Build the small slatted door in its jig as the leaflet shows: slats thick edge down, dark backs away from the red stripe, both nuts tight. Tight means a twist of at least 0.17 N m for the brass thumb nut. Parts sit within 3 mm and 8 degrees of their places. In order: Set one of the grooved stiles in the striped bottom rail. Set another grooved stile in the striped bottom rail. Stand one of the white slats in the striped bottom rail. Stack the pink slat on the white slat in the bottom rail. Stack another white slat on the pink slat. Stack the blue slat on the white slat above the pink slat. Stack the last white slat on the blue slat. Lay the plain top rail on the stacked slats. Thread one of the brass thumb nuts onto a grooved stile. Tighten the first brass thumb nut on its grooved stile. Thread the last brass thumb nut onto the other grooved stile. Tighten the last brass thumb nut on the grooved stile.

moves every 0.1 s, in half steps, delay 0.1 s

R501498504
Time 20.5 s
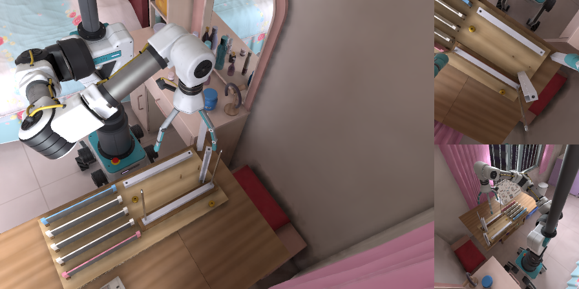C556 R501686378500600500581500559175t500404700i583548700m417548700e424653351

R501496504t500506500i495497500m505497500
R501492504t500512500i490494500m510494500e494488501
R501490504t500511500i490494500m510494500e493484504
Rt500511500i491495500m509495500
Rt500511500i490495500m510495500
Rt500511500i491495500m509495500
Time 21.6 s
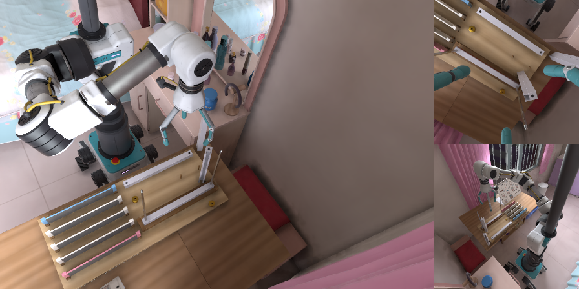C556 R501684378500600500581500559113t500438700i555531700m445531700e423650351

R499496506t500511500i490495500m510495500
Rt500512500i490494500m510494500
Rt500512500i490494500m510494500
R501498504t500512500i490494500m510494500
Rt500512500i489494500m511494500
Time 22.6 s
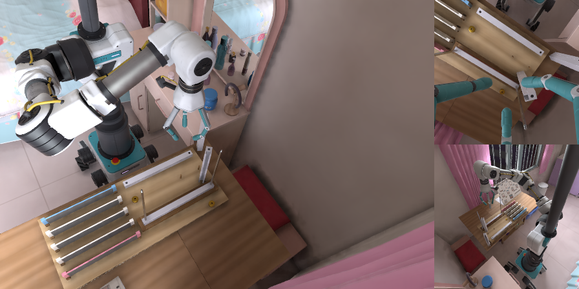C556 R501684379500600500581500559047t500471700i526515700m474515700e423650352

R499466506498500498500t500496501i503502501m497502501e502480508
R499454506t500493502e497464513
R499446506e495454515
R499438504e493446518
R501428504e496440521
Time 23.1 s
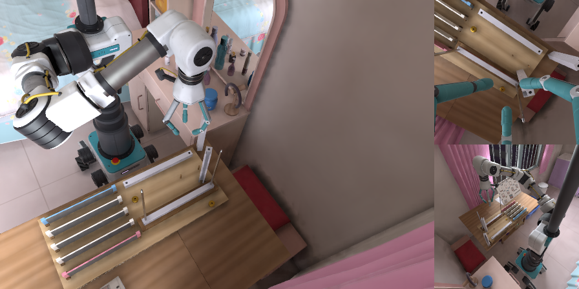C556 R501677379501600500581500559043t500472699i524514699m476514699e423645354

R501432504e496442519
R501440504e495448515
R500446502e495448513
R500444502e495448513
R500450502e496452511
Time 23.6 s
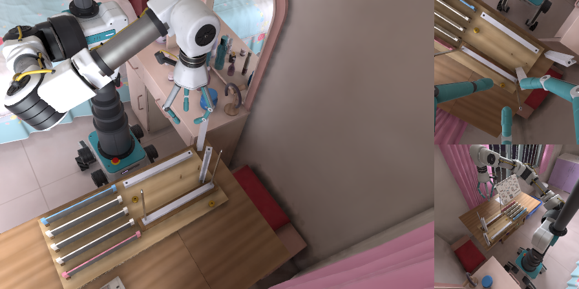C556 R501664379501600500581500559043t500472699i524514699m476514699e422632358

R500450502e496452511
R500454502e498456509
R501450504e498454509
R501450504e500452508
R503446504e500450508
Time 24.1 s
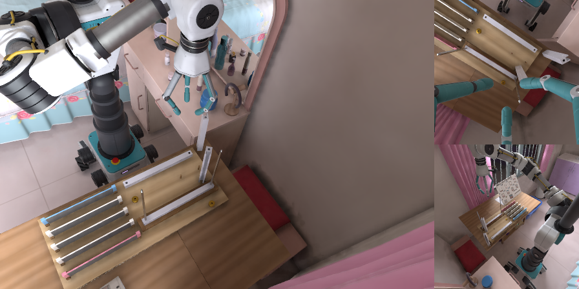C556 R501654379500600500581500559043t500472699i524514699m476514699e421622360

R502446502e500448508
R500446502e499450506
R501448504e499450504
R501444504e499448506
R501446504e499450506
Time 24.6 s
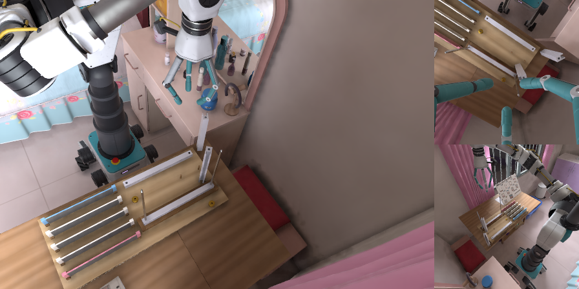C556 R501643379501600500581500559043t500472699i524514699m476514699e421611362

R500454502e499456504
R500460502e500462502
R500460502e500462502
R501460504e500462500
R501454504500500500500e500456502
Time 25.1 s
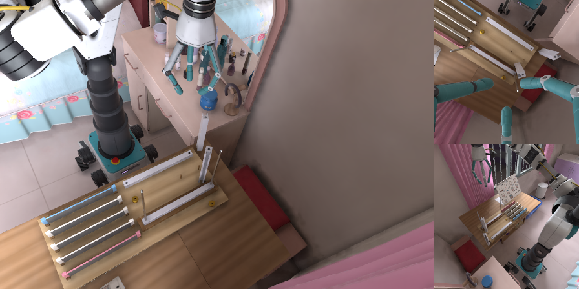C556 R501634379500600500581500559043t500472699i524514699m476514699e420602363

R501454504e500456502
R501456504e500458502
R501458504e502462500
R501458504e502460500
R501458504e500460498
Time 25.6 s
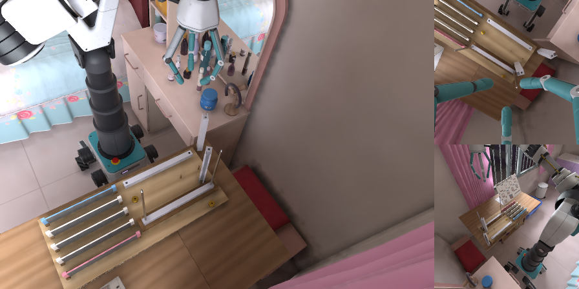C556 R501625379500600500581500559043t500472699i524514699m476514699e420593363

R501466504e499462496
R500476502e501472496
hold
hold
R501496504
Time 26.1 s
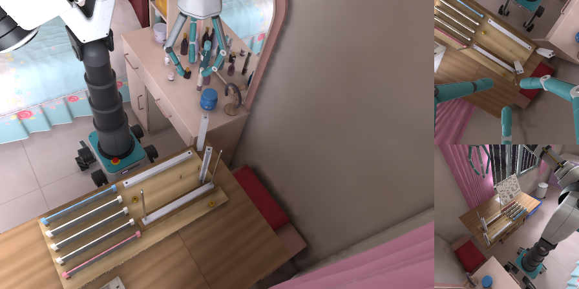C556 R501619379500600500581500559043t500472699i524514699m476514699e420586363

hold
hold
hold
hold
B506500499
B519500497
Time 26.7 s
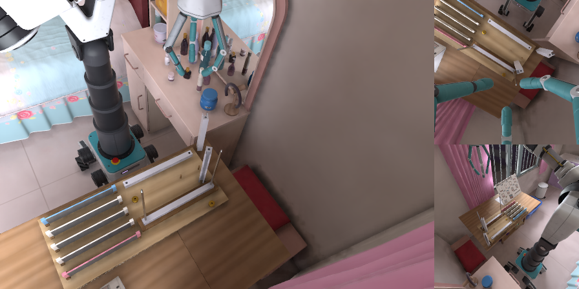C556 R501619379500600500581500559043t500472699i524514699m476514699e420586363

B534501495
B546501493
B552501492
R501498504500500502500 B551501492
B543501493
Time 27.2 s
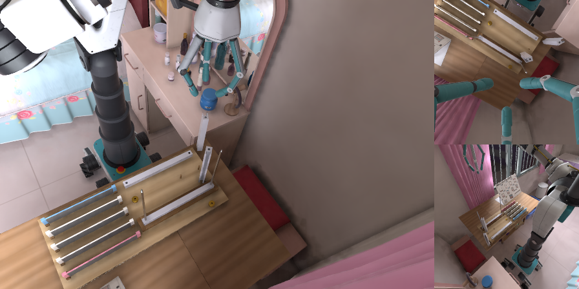C556 R511619361500600500582500557043t500472699i524514699m476514699e429586348

B529500495
B513500498
hold
hold
hold
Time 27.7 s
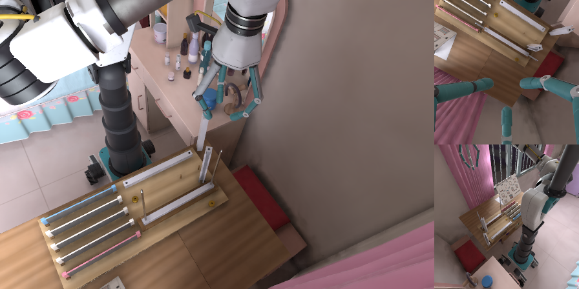C556 R517619350500600500583500556043t500472699i524514699m476514699e435586337

hold
hold
hold
hold
hold
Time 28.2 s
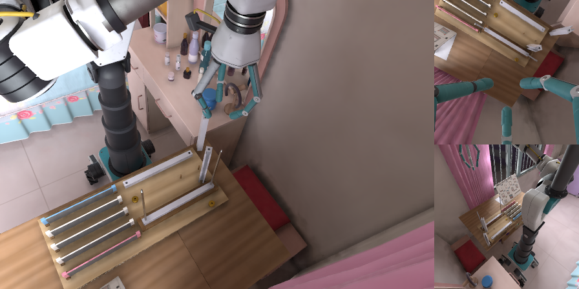C556 R517619350500600500583500556043t500472699i524514699m476514699e435586338

hold
R501496506498498498500
R502494510493494497500
R503492514491492494500e499508496
R504490518488490492500e504506497
R506488521486488491500e501510496
